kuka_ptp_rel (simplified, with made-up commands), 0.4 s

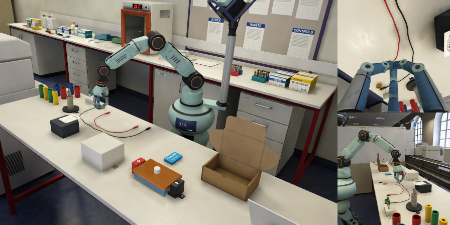R joints 52 38 83 1 48 24, 359 -494 999, 4 -15 -99, 22 -96 15, 0, tips 0 -8 142, 6 3 142, -6 3 142. Torso joints 306. Base. Camera 1723 380 1697, -87 -27 -41, -32 95 5

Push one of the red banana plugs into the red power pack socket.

PTP_REL {A1 2.87, A2 3.05, A3 -3.34, A4 -1.71, A5 5.85, A6 11.95}
GRIP(15.0)
SET_thumb({thumb_x 0.0, thumb_y -9.1, thumb_z 5.3})
SET_index({index_x 10.9, index_y 6.1, index_z 7.4})
SET_middle({middle_x -10.6, middle_y 6.1, middle_z 7.4})
